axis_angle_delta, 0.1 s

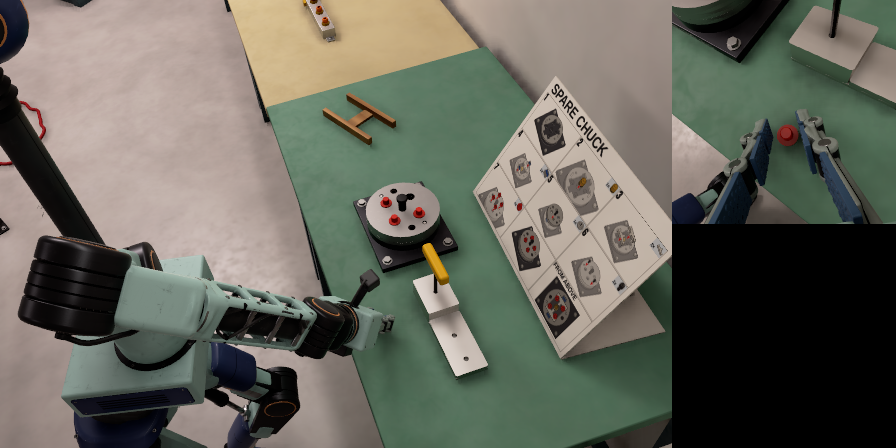R 410 21 37, 31 52 -79, 86 -51 0, 30. Base. Camera 416 -611 1015, -5 66 -75, 99 -6 -12

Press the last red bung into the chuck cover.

position: 0.0 0.0 0.0; rotation: -0.97 -0.25 0.00 0.5; gripper: 0.0
base: 0.0 0.0 0.0
